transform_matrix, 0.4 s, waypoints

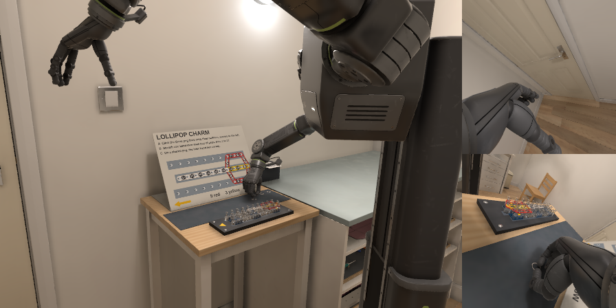R 230 -511 10, -6 4 -100, 48 88 0, 1, tips 15 30 90, 15 49 91, 5 36 62, -9 34 55, -18 33 50. L 569 70 461, 0 0 -100, -100 0 0, 81, tips 13 10 103, 18 -89 104, 3 -89 105, -11 -90 102, -24 -88 86. Base. Camera 238 682 466, 7 -97 -23, -100 -8 1
right matrix: -0.873 0.484 -0.063 0.230 0.482 0.875 0.038 -0.511 0.073 0.003 -0.997 0.010; gripper: 0.001; thumb: 0.015 0.030 0.090; index: 0.015 0.049 0.091; middle: 0.005 0.036 0.062; ring: -0.009 0.034 0.055; little: -0.018 0.033 0.050
left matrix: 0.000 -1.000 -0.002 0.569 -1.000 0.000 0.002 0.070 -0.002 0.002 -1.000 0.461; gripper: 0.081; thumb: 0.013 0.010 0.103; index: 0.018 -0.089 0.104; middle: 0.003 -0.089 0.105; ring: -0.011 -0.090 0.102; little: -0.024 -0.088 0.086
base: 0.000 0.000 0.000

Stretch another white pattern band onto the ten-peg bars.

right matrix: -0.876 0.478 -0.063 0.230 0.477 0.878 0.037 -0.510 0.073 0.002 -0.997 -0.001; thumb: 0.015 0.031 0.089; index: 0.015 0.048 0.092; middle: 0.005 0.037 0.063; ring: -0.008 0.034 0.056
